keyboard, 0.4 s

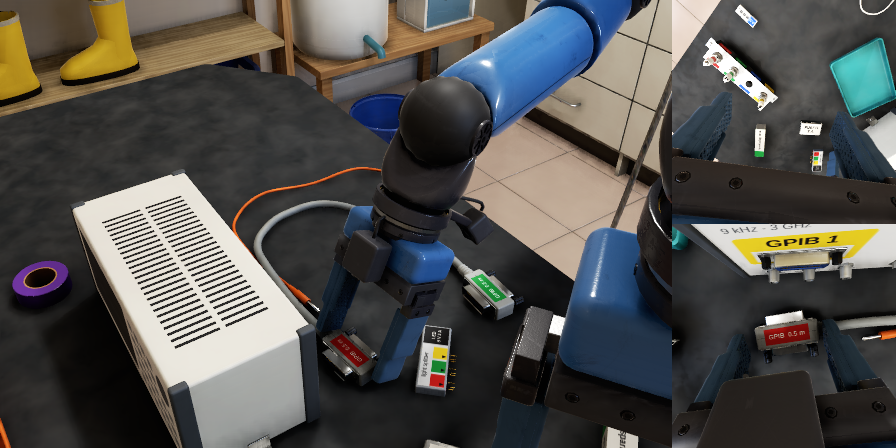R 10 486 454, -33 91 -26, -63 -1 78, 72. L 118 273 154, -3 100 -1, -91 -2 41, 94. Camera 513, -1 61 80, 100 2 0

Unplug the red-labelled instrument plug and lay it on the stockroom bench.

R> d6 r18 w4 z22
